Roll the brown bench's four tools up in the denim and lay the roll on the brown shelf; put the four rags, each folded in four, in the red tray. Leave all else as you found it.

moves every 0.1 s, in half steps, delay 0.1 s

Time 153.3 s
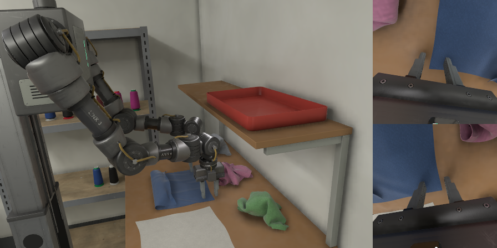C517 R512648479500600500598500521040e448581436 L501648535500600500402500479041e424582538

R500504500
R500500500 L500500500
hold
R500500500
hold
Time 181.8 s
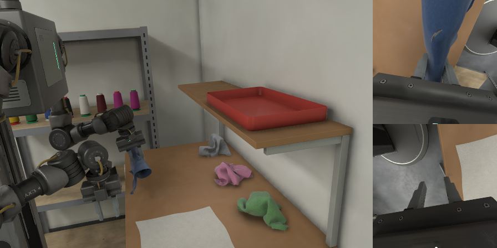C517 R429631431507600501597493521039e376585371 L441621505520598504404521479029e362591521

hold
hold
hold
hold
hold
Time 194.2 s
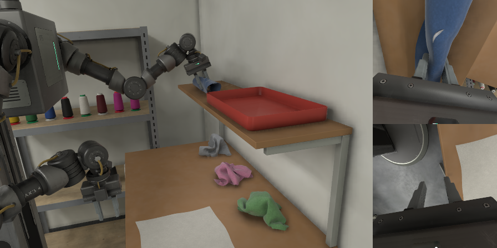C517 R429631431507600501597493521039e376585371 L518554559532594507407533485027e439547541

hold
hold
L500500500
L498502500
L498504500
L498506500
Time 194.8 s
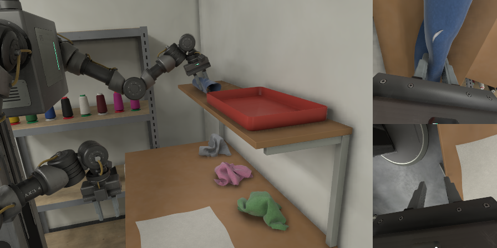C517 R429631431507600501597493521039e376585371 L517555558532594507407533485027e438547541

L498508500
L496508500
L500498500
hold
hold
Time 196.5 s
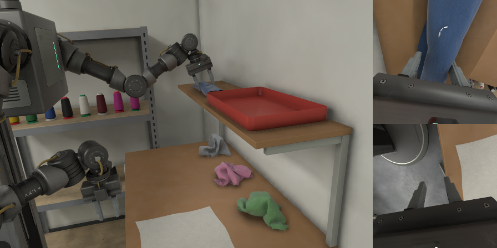C517 R429631431507600501597493521039e376585371 L520555559530595507406531485060e440544542

L512496503
L510496503500500502509
L510496503500500502500
L510496501500500502508
L510496501500500502500
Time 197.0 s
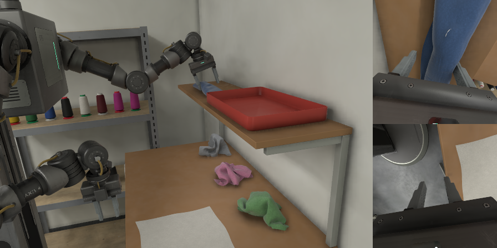C517 R429631431507600501597493521039e376585371 L523554560528596506406529484077e442540544

L510496503498500502500
hold
hold
L500500500
hold
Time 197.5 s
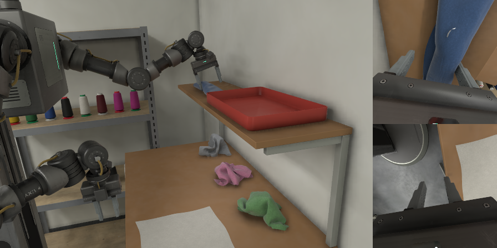C517 R429631431507600501597493521039e376585371 L524553560527596505405528484085e443537545

hold
L502492500502502500500
L504484500
L506474500
L506468500500500496500
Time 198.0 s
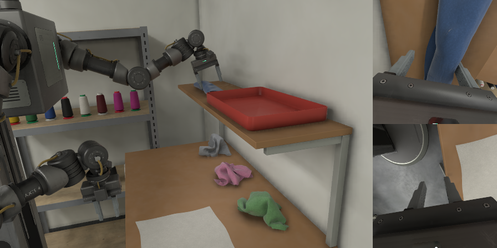C517 R429631431507600501597493521039e376585371 L525551560527596506405528485085e444536545

L504464498503500492500
L504464500503498488497
L504462500503498484500
L504464502504498480496
L504472500503498482500
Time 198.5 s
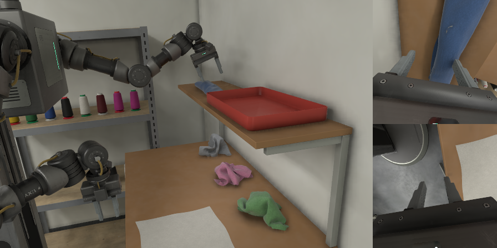C517 R429631431507600501597493521039e376585371 L526542560535593508408535485082e445535544

L502482500501498486500
L502490500
L500496500500500498500
hold
hold
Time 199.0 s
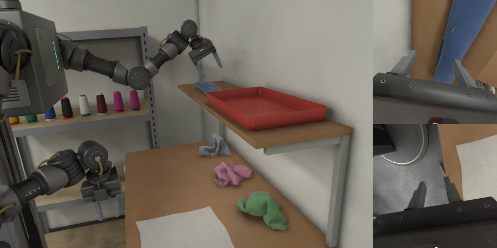C517 R429631431507600501597493521039e376585371 L527538560544589510412545485080e444537544

hold
hold
hold
hold
hold
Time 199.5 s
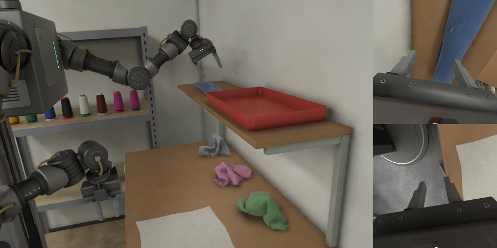C517 R429631431507600501597493521039e376585371 L527538560544589510412545485080e444537544

hold
hold
hold
hold
L496492500501500492497
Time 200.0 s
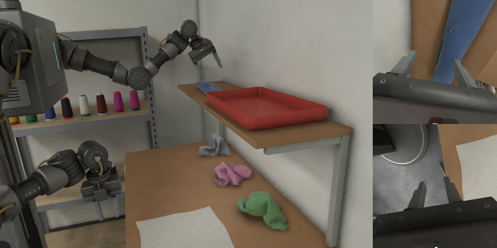C517 R429631431507600501597493521039e376585371 L527538560544589510412545485080e444537544

L488482497503498484494
R502500500 L476474494504496476500
L467470491504496472494
R502498500 L459474491504498470500
R504498500 L455480489504498470494
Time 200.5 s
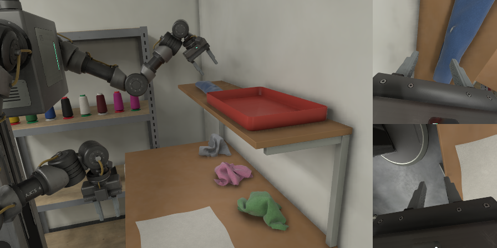C517 R429631431507600501597493521039e377585371 L522533559557581513420558484068e440545542

R506500500 L449488486504498472500
R506500502 L443496484506500474494
R506500502 L431502479506500474500
R506500502 L424504476506500476494
R508500505 L424508476504500480500
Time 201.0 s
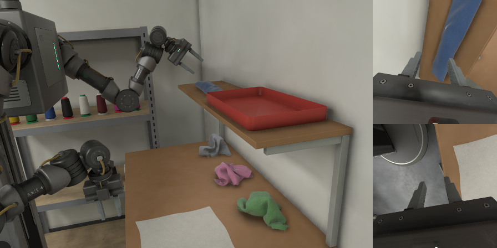C517 R430630431507600501597493521039e377586372 L510530556574566516436575486056e428561536

R510500505 L430514477503500484494
R516500505500504498500 L444522478
R521500508502510496500 L455532481500500500496
R531502508504520494500 L465544483500500504500
R537504509505528492496 L467552485500500506500
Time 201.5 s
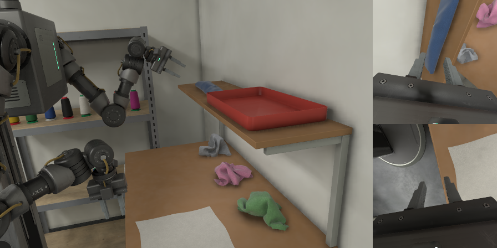C517 R434631432508600502598492518039e379587374 L491534549582554518447584488040e414574531

R541504511505534492500 L471558488497500508500
R543504511507536490495 L473560488497502508500
R541504511509534491500 L477560488497502508500
R537504509509532493500 L479554490499500508500
R531504508506530494500 L481550490499500510500
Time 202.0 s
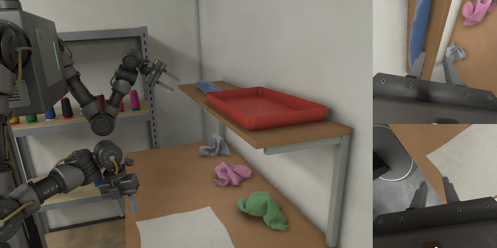C517 R444632435516599504598484489034e384588377 L484549546579559517442581488040e401582530

R531504510507528492500 L481550492497500510500
R531504510509528493500 L483550493497500510500
R531504508508528495497 L483552493497500510500
R529504508508528495500 L484550495497500510500
R529504508508528495496 L484550495497500512500
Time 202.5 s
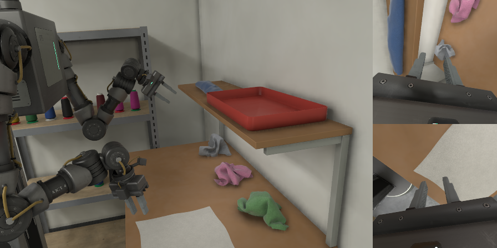C517 R453633437522597505591481462034e388589380 L479562544573566516436575486040e392586530

R527506510508528495500 L484548495497500512500
R527506510508528495500 L486548495497500512500
R527508508508528497500 L486552495497500512500
R527506508510528497500 L486550497497500512500
R527508508510530495500 L486550499497500514500
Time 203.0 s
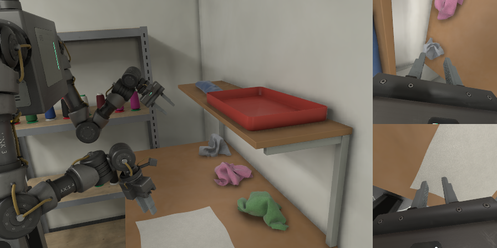C517 R460635440528596506577481439030e391590383 L475575542566574515428568484040e384588530

R527508510510530495500 L486550499497500514500
R529508510512532497500 L486550497497500514500
R529508510514534497500 L486548499497500512500
R529510510514536497500 L484548501497500512500
R527512510514536497500 L484550503497500514500
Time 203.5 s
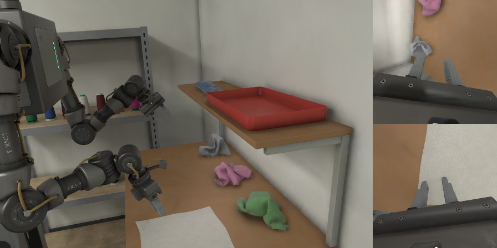C517 R467636442533594508559486420030e391591392 L472587542558581513421559483040e379590530

R527512510514534497500 L486550505497500514500
R525514510512532497500 L486552505497500516500
R523514508510528497500e490500551 L488552505497500516500
R522512506510522497500e488500549 L488554505497500516500
R516512505506514496500e489498537 L489556507497500518500
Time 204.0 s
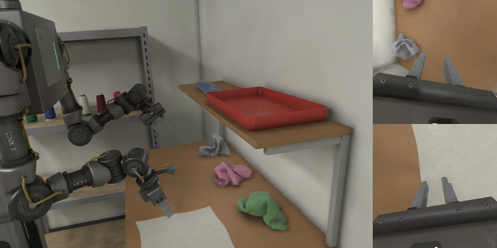C517 R475640445538592508529497404030e388592405 L468602543546588510414547481040e376590529

R512512503504508496500e494498524 L491558509496500520500
R510514503e492498519 L499562512496500520500
R508516501500502498500 L507568517494500522500
R506514502 L514572521494500524500
R506514502500500498500 L520572524494500526500
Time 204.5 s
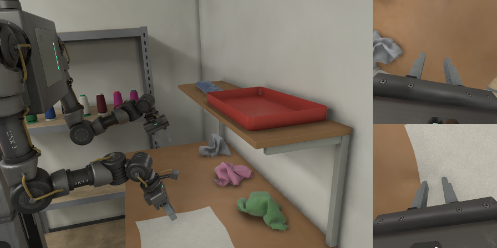C517 R478644446540591509522500402030e386592412 L467618546530595507407530480040e379590530

R504510500 L518560521496500522500
R500508500 L513540515497500514500
L506520506500500506500
hold
hold
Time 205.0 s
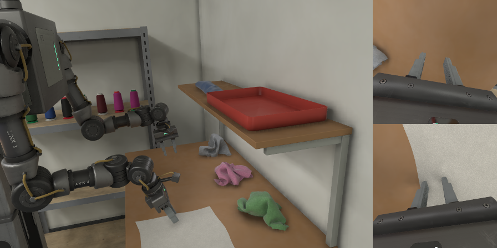C517 R479646446541591509521500402030e385591414 L471632551514599503403514479040e388587535

hold
R502500500
R502502500
hold
R500504500500500498500
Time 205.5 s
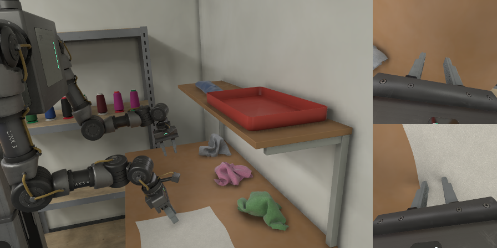C517 R479646446541591509521500402030e386591414 L471632550514599504403514479040e388587535

R500506500
R500508500
R500508500
R500506500
R500500500
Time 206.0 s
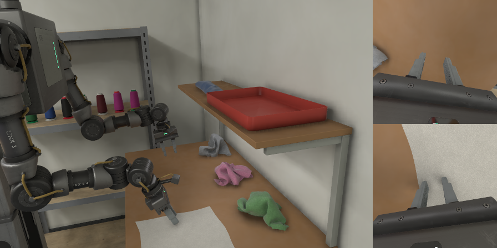C517 R479648446542590509521500402030e385591415 L471632550514599504403514479040e388587535

hold
hold
hold
hold
hold
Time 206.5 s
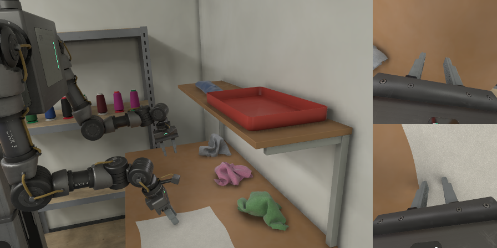C517 R479648446542590509521500402030e385591415 L471632550514599504403514479040e388587535

hold
hold
hold
hold
hold
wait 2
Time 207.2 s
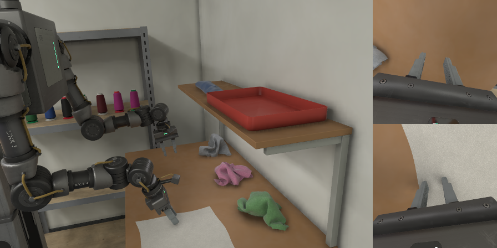C517 R479648446542590509521500402030e385591415 L471632550514599504403514479040e388587535

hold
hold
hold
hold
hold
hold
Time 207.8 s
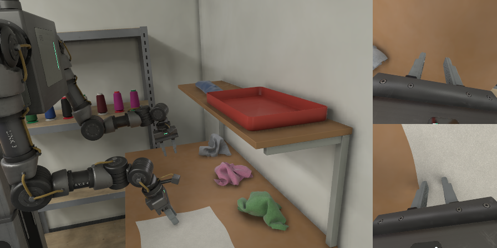C517 R479648446542590509521500402030e385591415 L471632550514599504403514479040e388587535

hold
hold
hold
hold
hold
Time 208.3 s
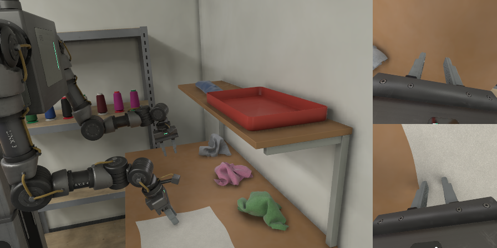C517 R479648446542590509521500402030e385591415 L471632550514599504403514479040e388587535

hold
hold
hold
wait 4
R498500506
R495502518
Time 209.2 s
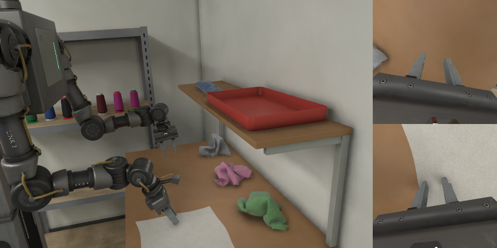C517 R479648446542590509521500402030e385591415 L471632550514599504403514479040e388587535

R492502529
R489502541
R488502549
R488502551
R488502549
